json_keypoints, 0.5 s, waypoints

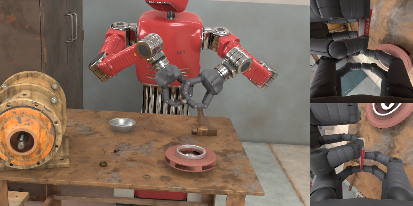R 692 60 173, 2 55 -83, 27 -81 -53, 4, tips 20 -9 130, 18 11 130, -18 9 131, -18 -7 131. L 758 61 197, 29 -75 -59, 7 64 -77, 7, tips 18 12 130, 18 -11 131, -18 -7 130, -18 7 129. Camera 2022 -14 561, -96 -2 -28, -4 100 5
{"right": {"points": [689.4, -6.7, 273.3, 688.6, 69.5, 179.8, 695.0, 50.1, 167.0], "thumb": [19.6, -9.1, 130.0], "index": [18.4, 10.9, 129.9], "middle": [-18.4, 8.9, 130.6], "ring": [-18.4, -7.0, 130.8]}, "left": {"points": [722.6, 150.7, 267.8, 758.6, 69.4, 186.0, 756.8, 52.0, 207.1], "thumb": [18.1, 12.2, 130.2], "index": [18.4, -11.3, 131.5], "middle": [-18.4, -6.7, 129.6], "ring": [-18.4, 7.4, 129.3]}}

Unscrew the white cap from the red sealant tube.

{"right": {"points": [707.2, -43.1, 229.9, 687.0, 67.9, 187.8, 692.4, 60.4, 170.1], "thumb": [18.2, 6.5, 119.6], "index": [17.4, -12.5, 113.7], "middle": [-19.4, -19.9, 104.7], "ring": [-19.4, 20.1, 107.8]}, "left": {"points": [732.0, 175.3, 210.7, 762.1, 61.6, 179.3, 753.3, 55.7, 219.0], "thumb": [18.1, 19.3, 130.8], "index": [18.4, -18.2, 130.5], "middle": [-18.4, -16.9, 130.3], "ring": [-18.4, 18.0, 130.1]}}
